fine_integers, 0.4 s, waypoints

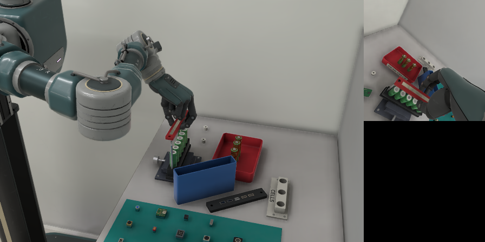R 444 19 955, 1 -6 -100, 100 -7 2, 16, tips 15 30 124, 24 61 125, 6 61 125, -10 42 56, -22 41 51. Base. Camera 655 -917 1568, -18 83 -54, 98 21 0
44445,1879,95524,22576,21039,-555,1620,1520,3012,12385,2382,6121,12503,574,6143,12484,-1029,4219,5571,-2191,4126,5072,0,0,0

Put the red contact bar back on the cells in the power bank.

44421,1875,94924,22860,20943,-310,152,1697,4529,11935,2258,5366,12268,588,5551,12211,-1052,4240,5558,-2115,4047,5120,7,9,11
